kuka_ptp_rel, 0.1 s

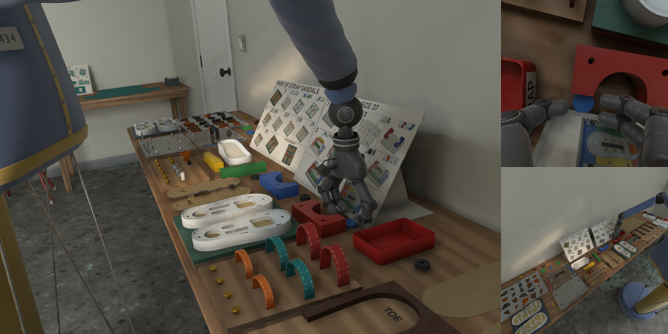R joints 94 -4 -124 78 -56 10 50, 771 177 1, 0 0 -100, -56 83 0, 46, tips 0 -35 159, 15 33 161, -15 33 160. Torso joints 784. Base. Camera 664 -803 474, -12 94 -32, 99 9 -9

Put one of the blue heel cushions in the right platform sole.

PTP_REL {A1 -0.19, A2 -0.11, A3 -0.05, A4 -0.23, A5 0.05, A6 -0.05, A7 -0.07}
GRIP(46.2)
